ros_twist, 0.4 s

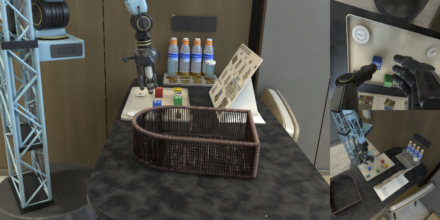R 382 -333 109, 13 -2 -99, 37 93 3, 41, tips 0 -33 175, 30 31 178, 0 31 178, -30 31 178. Base. Camera -353 -1631 523, 50 80 -33, 85 -53 2

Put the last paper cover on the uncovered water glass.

twist: {linear: {x: -0.198, y: -0.099, z: -0.085}, angular: {x: 0.00, y: 0.01, z: -0.40}}
gripper: {position: 0.042}
thumb: {thumb_x: 0.000, thumb_y: 0.000, thumb_z: 0.000}
index: {index_x: 0.000, index_y: 0.000, index_z: 0.000}
middle: {middle_x: 0.000, middle_y: 0.000, middle_z: 0.000}
ring: {ring_x: 0.000, ring_y: 0.000, ring_z: 0.000}
cmd_vel: {linear: {x: 0.000, y: 0.000}, angular: {z: 0.000}}
